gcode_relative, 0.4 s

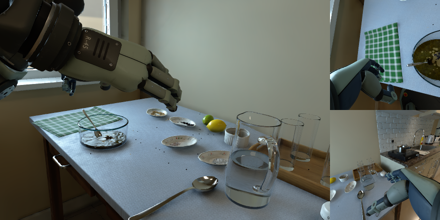R 530 -95 318, 13 78 -61, 99 -16 0, 81, tips 13 -10 103, 18 89 104, 3 90 105, -11 90 102. L 164 477 158, 7 -54 -84, 11 -83 55, 25, tips 13 -13 90, 13 -65 91, 5 -36 62, -9 -34 55. Camera 584 -422 386, -5 96 -28, 100 6 4

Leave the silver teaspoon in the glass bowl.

T2 G91 G1 X-4.7 Y2.2 Z9.1 A0.0 B0.0 C0.0 S25.8
